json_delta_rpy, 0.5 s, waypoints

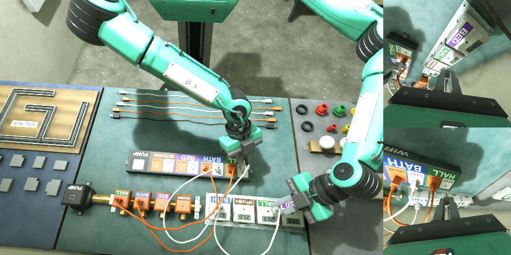R 657 196 95, 49 28 -82, -50 87 0, 12. L 776 280 102, 24 -53 -81, 91 41 0, 12. Base. Camera 858 50 747, -44 -3 -90, -7 100 0

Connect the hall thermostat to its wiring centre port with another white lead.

{"right": {"position": {"x": -0.7, "y": -0.5, "z": -15.0}, "rotation": {"roll": 0.0, "pitch": 0.0, "yaw": -0.1}, "grip": 0.00}, "left": {"position": {"x": -0.4, "y": -0.9, "z": -12.7}, "rotation": {"roll": 0.1, "pitch": 0.0, "yaw": 0.0}, "grip": 0.00}}
